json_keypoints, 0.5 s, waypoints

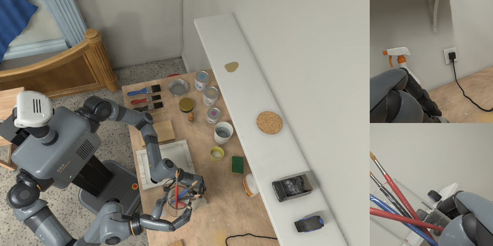R 623 46 1452, 15 99 0, 99 -15 1, 40, tips 17 16 123, 26 74 124, 6 71 124, -15 72 120. L 651 170 1044, 52 -23 -82, -76 -56 -33, 0, tips 16 -34 124, 24 -48 124, 6 -47 125, -13 -48 121. Camera 692 -65 2240, -22 39 -89, 86 51 1
{"right": {"points": [604.3, -72.9, 1452.0, 593.3, 50.3, 1452.1, 652.3, 41.0, 1452.7], "thumb": [17.1, 16.2, 122.7], "index": [26.0, 73.9, 124.2], "middle": [5.6, 70.9, 124.2], "ring": [-14.9, 72.3, 120.4]}, "left": {"points": [588.8, 198.3, 1142.7, 643.8, 164.7, 1041.0, 659.1, 175.8, 1047.6], "thumb": [16.5, -33.9, 124.3], "index": [23.6, -48.2, 124.1], "middle": [5.6, -47.4, 124.7], "ring": [-12.6, -47.6, 121.3]}}

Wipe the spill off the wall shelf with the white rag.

{"right": {"points": [603.5, -73.1, 1453.1, 599.7, 49.0, 1453.1, 644.4, 42.0, 1453.5], "thumb": [19.1, 42.2, 118.7], "index": [25.0, 55.9, 120.3], "middle": [5.6, 60.9, 120.2], "ring": [-14.9, 66.7, 119.0]}, "left": {"points": [563.3, 229.5, 1244.1, 622.6, 206.4, 1141.9, 636.8, 218.3, 1149.4], "thumb": [18.4, -51.5, 118.3], "index": [22.6, -39.2, 120.1], "middle": [5.6, -43.4, 122.7], "ring": [-13.1, -48.1, 120.9]}}
